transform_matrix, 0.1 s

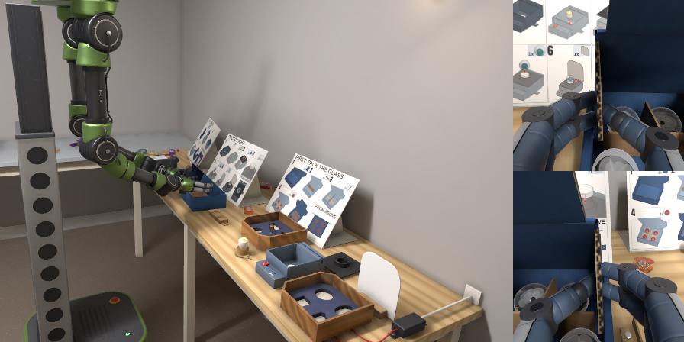R 549 -72 111, 97 -5 -22, -4 -100 6, 0, tips 0 -5 143, 12 9 146, -12 8 145. L 554 98 104, 97 -10 -22, -11 -99 -6, 0, tips 0 6 143, 12 -9 147, -12 -6 144. Base. Camera -154 -1625 714, 50 82 -29, 86 -51 6
right matrix: 0.225 -0.037 0.974 0.549 0.052 -0.997 -0.050 -0.072 0.973 0.061 -0.222 0.111; gripper: 0.000; thumb: 0.000 -0.005 0.143; index: 0.012 0.009 0.146; middle: -0.012 0.008 0.145
left matrix: 0.210 -0.113 0.971 0.554 -0.083 -0.992 -0.098 0.098 0.974 -0.060 -0.218 0.104; gripper: 0.000; thumb: 0.000 0.006 0.143; index: 0.012 -0.009 0.147; middle: -0.012 -0.006 0.144
base: 0.000 0.000 0.000

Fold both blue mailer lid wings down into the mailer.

right matrix: 0.097 -0.039 0.995 0.548 0.095 -0.994 -0.048 -0.072 0.991 0.100 -0.092 0.106; thumb: 0.000 0.019 0.128; index: 0.012 -0.023 0.126; middle: -0.012 -0.010 0.137
left matrix: 0.072 -0.119 0.990 0.553 -0.111 -0.988 -0.111 0.098 0.991 -0.102 -0.085 0.099; thumb: 0.000 -0.019 0.126; index: 0.012 0.023 0.128; middle: -0.012 0.010 0.137
